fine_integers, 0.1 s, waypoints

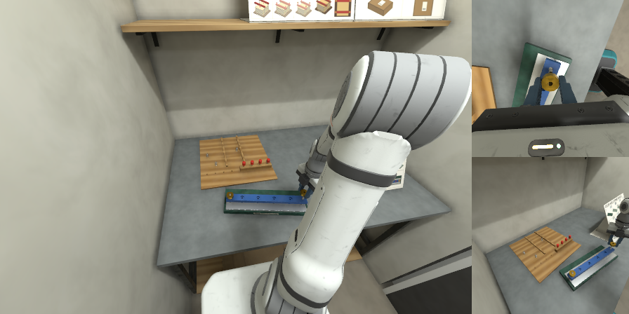R 374 -216 113, 0 1 -100, -98 -22 -1, 29. Base. Camera 5 136 692, 73 -13 -67, -17 -98 0
37428,-21569,11277,-24457,19579,32,2917,0,0,0

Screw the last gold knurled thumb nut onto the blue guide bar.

37533,-22302,9551,-24482,19606,62,2023,-106,-2,0
